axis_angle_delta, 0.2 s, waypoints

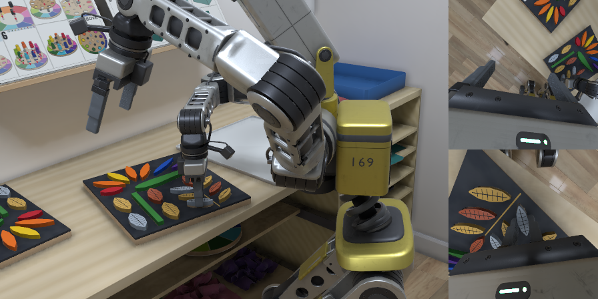R 326 -11 42, 0 0 -100, -19 98 0, 21. L 365 319 386, 40 -2 -91, -5 -100 0, 110. Base. Camera -46 1120 668, 24 -89 -38, -97 -23 -7

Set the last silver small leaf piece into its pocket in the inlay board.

right position: 0.0 0.0 -0.6; rotation: 0.19 -0.98 0.02 0.5; gripper: 1.2
